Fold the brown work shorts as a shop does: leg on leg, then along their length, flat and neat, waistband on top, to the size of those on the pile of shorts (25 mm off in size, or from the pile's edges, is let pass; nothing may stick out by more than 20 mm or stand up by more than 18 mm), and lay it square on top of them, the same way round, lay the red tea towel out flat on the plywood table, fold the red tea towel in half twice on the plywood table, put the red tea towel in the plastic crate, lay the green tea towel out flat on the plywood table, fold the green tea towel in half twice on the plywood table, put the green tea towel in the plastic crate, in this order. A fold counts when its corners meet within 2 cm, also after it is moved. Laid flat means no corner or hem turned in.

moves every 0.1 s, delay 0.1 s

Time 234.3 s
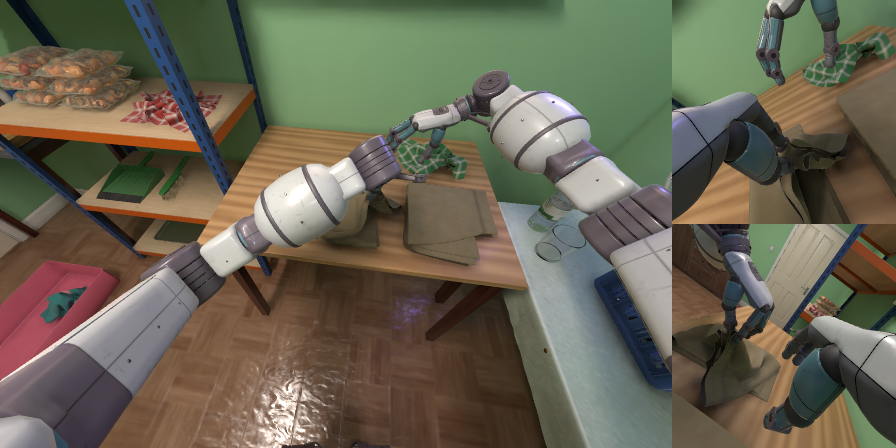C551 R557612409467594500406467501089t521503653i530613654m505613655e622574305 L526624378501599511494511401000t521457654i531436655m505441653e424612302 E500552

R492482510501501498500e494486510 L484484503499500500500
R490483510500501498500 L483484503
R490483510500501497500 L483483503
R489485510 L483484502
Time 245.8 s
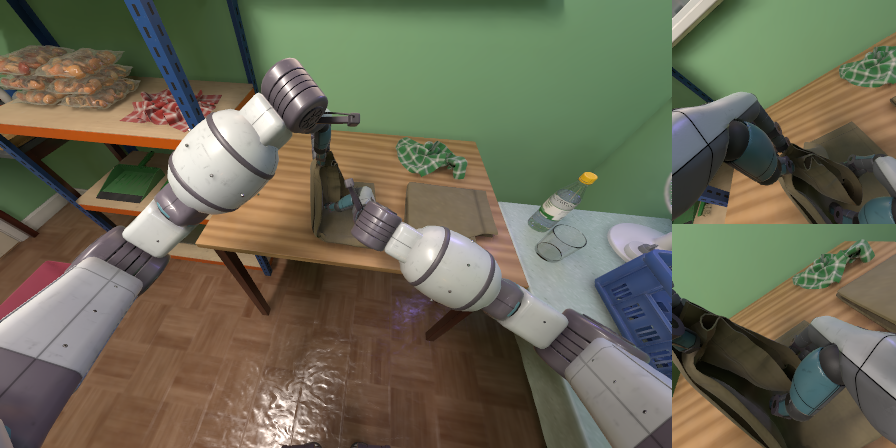C551 R501632374432558545566520573042t522525653i530588654m506588655e615621271 L492597383501600509495509401000t521457654i531436655m505441653e400600302 E500552

Rt500504500i500496500m500495500
Rt500504500i500496500m500495500
Rt500505500i500495500m500495500
Rt499505500i500495500m500495500
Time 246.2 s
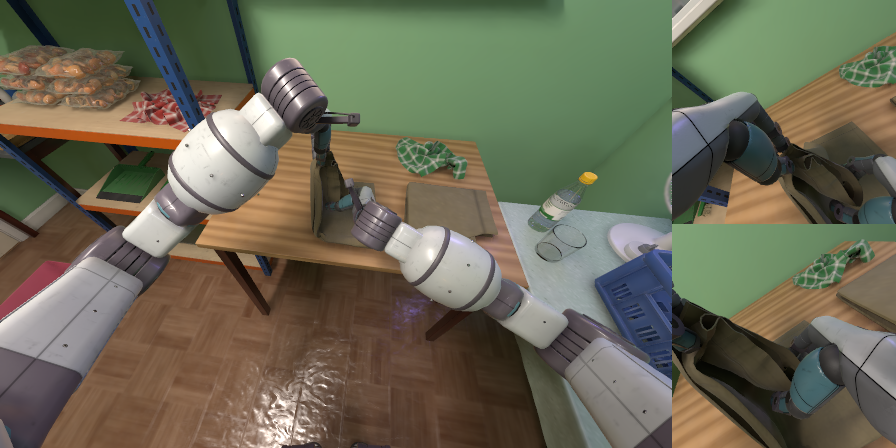C551 R501632374432558545566520573032t522530653i530582654m506581655e615621271 L492597383501600509495509401000t521457654i531436655m505441653e400600302 E500552

Rt499505500i500495500m500494500
Rt500505500i500495500m500494500
Rt500505500i500495500m500494500
Rt500505500i500495500m500494500
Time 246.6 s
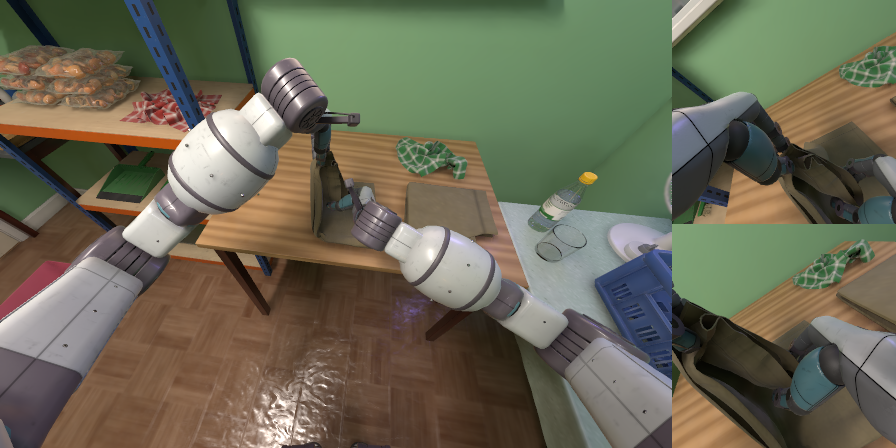C551 R501632374432558545566520573019t521536653i530576655m506574655e615621271 L492597383501600509495509401000t521457654i531436655m505441653e400600302 E500552

Rt500505500i500495500m500494500
Rt500505500i500495500m500494500
Rt500506500i500495500m500494500
Rt500506500i500494500m500494499
